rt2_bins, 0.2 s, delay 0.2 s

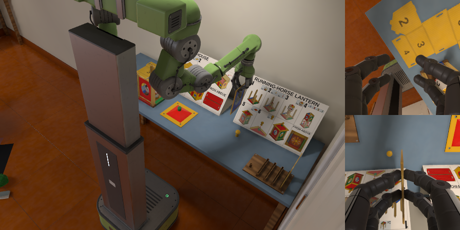R 465 -318 310, 0 2 -100, 2 100 2, 0, tips 18 -7 146, 18 7 146, -18 7 146, -18 -7 146. L 337 504 282, 0 0 -100, 84 -55 0, 39, tips 18 28 146, 18 -27 147, -18 -27 147, -18 27 147. Base. Camera -667 -729 1160, 59 44 -68, 62 -78 4

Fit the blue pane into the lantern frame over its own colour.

0 134 165 133 128 128 128 255 128 128 128 128 128 128 128 128 128 128 128 128 128 128 128 128 128 128 176 128 128 128 128 128 128 128 128 128 128 128 128 128 128 128
